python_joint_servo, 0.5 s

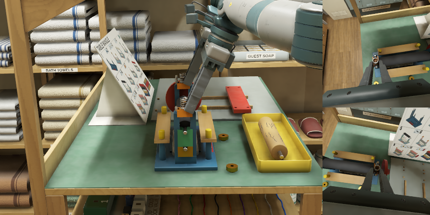R joints 92 30 -87 103 69 -85 69, 700 -112 169, 42 2 -91, 7 -100 0, 22. L joints 93 33 -88 107 69 -87 77, 685 138 168, 42 2 -91, 6 -100 0, 22. Torso joints 652. Base. Camera 639 1187 504, 11 -95 -31, -99 -10 -4
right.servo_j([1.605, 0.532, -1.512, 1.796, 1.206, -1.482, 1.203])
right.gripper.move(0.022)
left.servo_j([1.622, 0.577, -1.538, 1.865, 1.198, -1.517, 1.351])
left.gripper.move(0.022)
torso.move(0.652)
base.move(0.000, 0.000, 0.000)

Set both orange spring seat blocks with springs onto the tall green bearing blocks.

right.servo_j([1.550, 0.533, -1.530, 1.800, 1.151, -1.447, 1.215])
right.gripper.move(0.000)
left.servo_j([1.569, 0.578, -1.558, 1.870, 1.140, -1.486, 1.365])
left.gripper.move(0.000)
